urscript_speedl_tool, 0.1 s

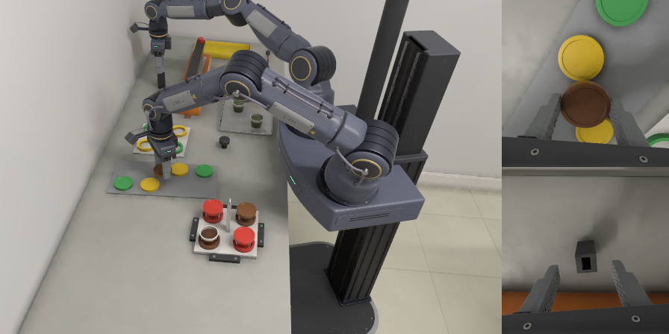R -279 869 1583, 0 100 -1, -5 1 100, 59. L -192 910 1038, 0 100 0, -49 0 87, 54. Base. Camera 962, 5 65 76, 100 -8 0

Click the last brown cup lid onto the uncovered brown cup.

speedl(in_tool([0.000, 0.000, 0.000, 0.00, 0.00, 0.00]), a=5) # right
rq_move(119) # right
speedl(in_tool([-0.020, -0.226, -0.028, 0.00, 0.00, 0.00]), a=5) # left
rq_move(148) # left
set_base([0.000, 0.000, 0.00])
